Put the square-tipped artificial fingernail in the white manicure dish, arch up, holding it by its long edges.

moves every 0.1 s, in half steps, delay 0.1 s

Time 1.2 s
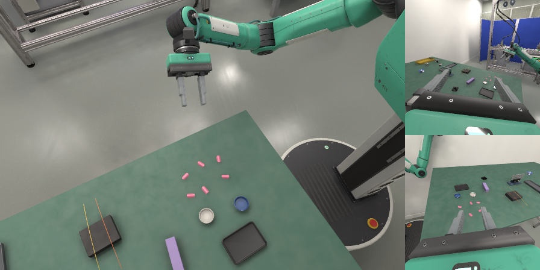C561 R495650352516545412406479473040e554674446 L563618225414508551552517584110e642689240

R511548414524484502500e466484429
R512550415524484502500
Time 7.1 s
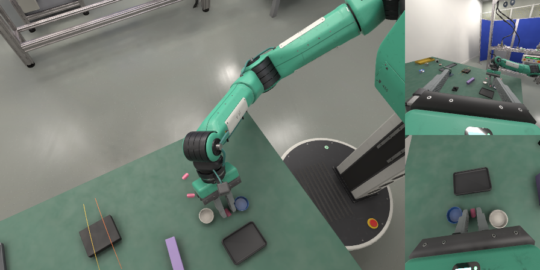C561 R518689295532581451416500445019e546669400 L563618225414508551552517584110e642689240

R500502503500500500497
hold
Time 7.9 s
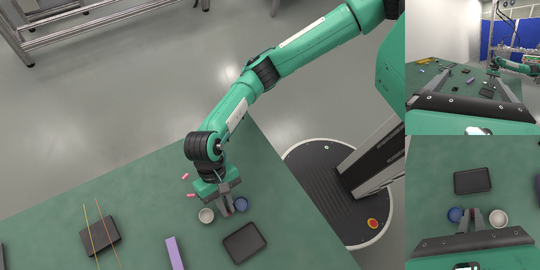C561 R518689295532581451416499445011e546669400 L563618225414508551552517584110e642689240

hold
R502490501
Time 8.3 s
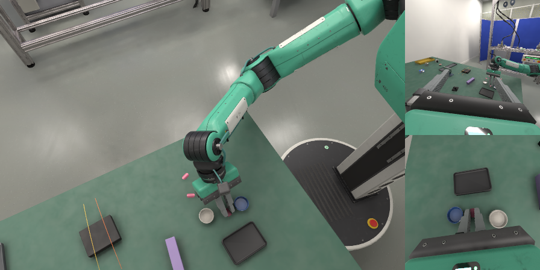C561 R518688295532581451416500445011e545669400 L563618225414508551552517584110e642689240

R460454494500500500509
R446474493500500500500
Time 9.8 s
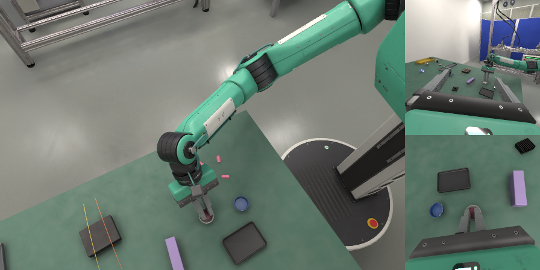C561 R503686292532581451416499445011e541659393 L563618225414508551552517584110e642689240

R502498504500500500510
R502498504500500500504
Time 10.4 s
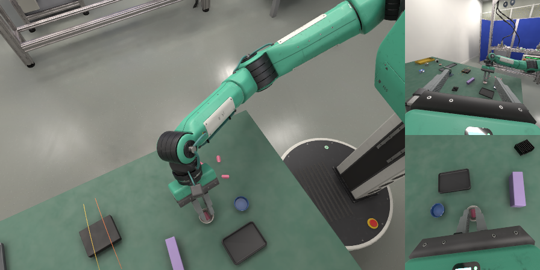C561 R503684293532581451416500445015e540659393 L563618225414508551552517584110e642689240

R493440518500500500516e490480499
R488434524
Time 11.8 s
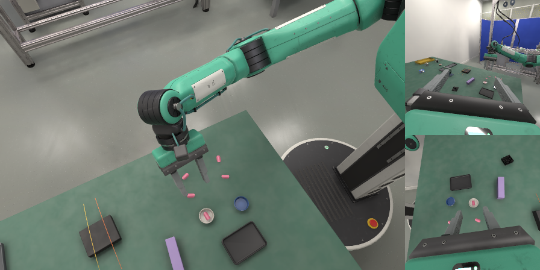C561 R497660303532581451416500445050e534649398 L563618225414508551552517584110e642689240

hold
hold
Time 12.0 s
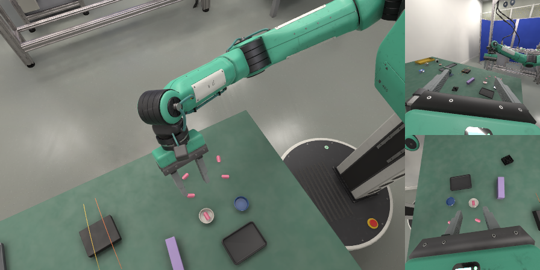C561 R497661303532581451416500445050e534649398 L563618225414508551552517584110e642689240

done
